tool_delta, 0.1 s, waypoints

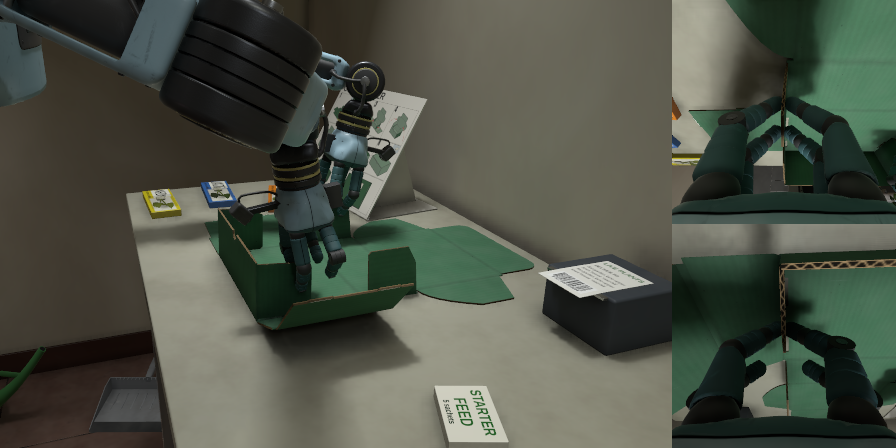R -29 338 748, 13 99 5, -35 0 94, 0, tips 19 -6 130, 19 7 128, -19 26 111, -19 -26 111. L -6 325 1025, -26 96 -10, 37 0 -93, 0, tips 19 8 131, 19 -8 132, -19 -9 132, -19 7 131. Base. Camera 391, 0 33 94, 100 -1 0

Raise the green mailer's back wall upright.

R500500502499500499500t500515493i500482490m500500500r500500501 L491499501500510500501t500483491i500522486m500523486r500479487 B500500500
